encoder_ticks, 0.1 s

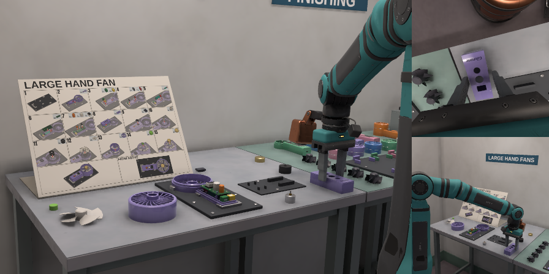R joints 9 -3 117 0 67 -32, 586 -85 34, 0 0 -100, -39 92 0, 52. Camera -556 429 373, 97 -15 -20, -15 -99 2
2153,2009,3378,2048,2805,1680,52

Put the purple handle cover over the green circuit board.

2153,2012,3387,2048,2791,1680,52
